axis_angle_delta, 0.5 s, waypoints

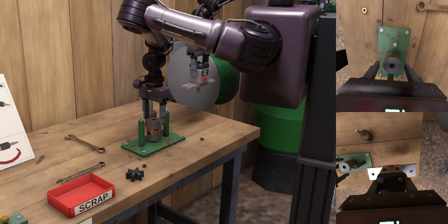R 375 -193 227, 0 0 -100, -27 -96 0, 56. L 450 36 101, 0 0 -100, 96 -27 0, 70. Base. Camera -168 1164 578, 42 -84 -33, -89 -45 1

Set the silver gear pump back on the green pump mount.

right position: 0.2 0.9 0.3; rotation: 0.14 -0.99 0.01 0.1; gripper: 4.6
left position: -1.6 4.6 6.0; rotation: 0.01 -0.01 1.00 6.6
base: 0.0 0.0 0.0
